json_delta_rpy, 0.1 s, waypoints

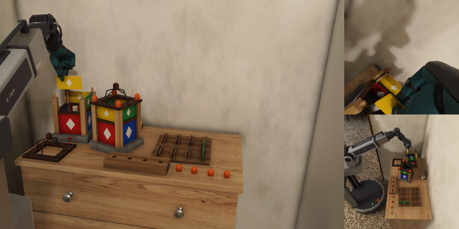R 695 -57 1212, -2 -10 -99, 99 -12 -1, 0, tips 15 41 121, 21 56 121, 6 55 123, -8 28 65, -17 31 57. Base. Camera -541 -407 1492, 94 -6 -33, -5 -100 3

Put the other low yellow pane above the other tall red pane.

{"arm": {"position": {"x": -2.1, "y": 6.2, "z": -8.8}, "rotation": {"roll": 0.5, "pitch": 0.3, "yaw": 0.4}, "thumb": {"thumb_x": 1.1, "thumb_y": 9.5, "thumb_z": -4.0}, "index": {"index_x": -0.4, "index_y": -4.9, "index_z": -1.7}, "middle": {"middle_x": -0.5, "middle_y": -5.7, "middle_z": -2.6}, "ring": {"ring_x": -0.1, "ring_y": 0.2, "ring_z": -0.1}, "little": {"little_x": 0.3, "little_y": 0.0, "little_z": 0.1}}, "base": {"forward": 0.2, "left": -0.2, "turn_left": 0.0}}
